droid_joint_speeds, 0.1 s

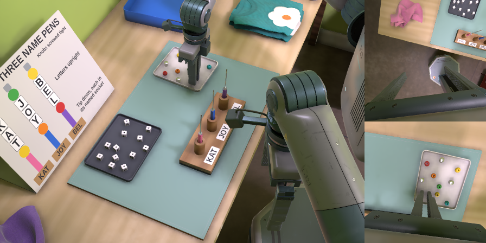R joints 103 53 -119 119 -93 70 -93, 513 -295 28, 0 0 -100, -39 -92 0, 12. L joints 132 62 -94 133 127 -101 73, 363 299 332, 0 0 -100, 0 -100 0, 128. Torso joints 624. Base. Camera 513 771 1098, 2 -64 -77, -100 -3 0

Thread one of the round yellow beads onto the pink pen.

[0.00, 0.00, 0.00, 0.00, 0.00, 0.00, 0.00, 0.83, 0.00, 0.00, 0.00, 0.00, 0.00, 0.00, 0.00, 0.00, 0.000, 0.000, 0.000, 0.00]
